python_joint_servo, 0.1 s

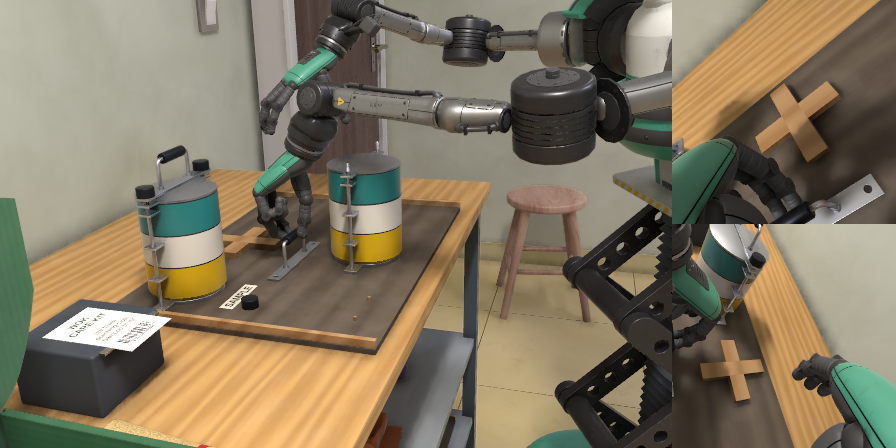R joints 93 49 -70 92 73 -71 22, 617 -179 1005, 0 0 -100, 94 35 0, 96, tips 15 -26 115, 22 119 115, 4 120 116, -13 121 113, -28 116 93. L joints 90 13 -81 59 68 -66 23, 656 9 878, -16 8 -98, -90 40 17, 10, tips 15 -34 124, 24 -59 125, 6 -60 125, -10 -40 64, -21 -39 58. Torso joints 214. Base. Camera 649 1037 1241, -6 -94 -33, -100 8 -5
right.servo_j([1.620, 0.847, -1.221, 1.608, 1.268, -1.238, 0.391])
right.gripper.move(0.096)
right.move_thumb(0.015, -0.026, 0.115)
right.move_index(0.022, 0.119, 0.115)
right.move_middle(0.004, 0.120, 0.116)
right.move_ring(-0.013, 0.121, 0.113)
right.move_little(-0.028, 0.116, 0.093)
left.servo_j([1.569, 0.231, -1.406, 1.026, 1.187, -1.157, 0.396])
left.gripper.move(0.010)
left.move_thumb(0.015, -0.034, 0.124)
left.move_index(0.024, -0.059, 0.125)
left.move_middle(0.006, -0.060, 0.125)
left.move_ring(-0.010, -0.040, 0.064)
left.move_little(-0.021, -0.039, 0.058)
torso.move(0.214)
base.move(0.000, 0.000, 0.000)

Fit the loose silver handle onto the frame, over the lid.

right.move_little(-0.028, 0.118, 0.092)
left.servo_j([1.575, 0.230, -1.402, 1.026, 1.190, -1.165, 0.394])
left.gripper.move(0.000)
left.move_thumb(0.017, -0.052, 0.118)
left.move_index(0.022, -0.050, 0.122)
left.move_middle(0.005, -0.052, 0.122)
left.move_ring(-0.010, -0.040, 0.061)
left.move_little(-0.021, -0.039, 0.056)
